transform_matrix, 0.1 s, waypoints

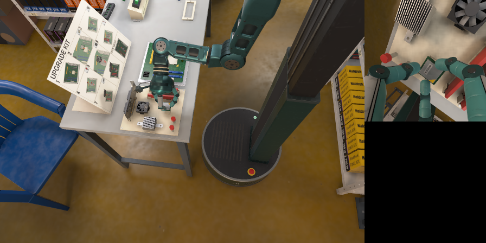R 393 136 58, -5 32 -95, 1 -95 -32, 32, tips 0 -18 149, 23 14 152, -23 14 152. Base. Camera 158 593 968, 15 -39 -91, -98 -18 -9
matrix: 0.999 0.007 -0.045 0.393 0.021 -0.947 0.321 0.136 -0.041 -0.322 -0.946 0.058; gripper: 0.032; thumb: 0.000 -0.018 0.149; index: 0.023 0.014 0.152; middle: -0.023 0.014 0.152
base: 0.000 0.000 0.000

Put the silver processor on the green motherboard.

matrix: 0.992 -0.081 -0.100 0.395 -0.057 -0.974 0.218 0.127 -0.115 -0.211 -0.971 0.073; gripper: 0.017; index: 0.012 0.007 0.147; middle: -0.012 0.007 0.147
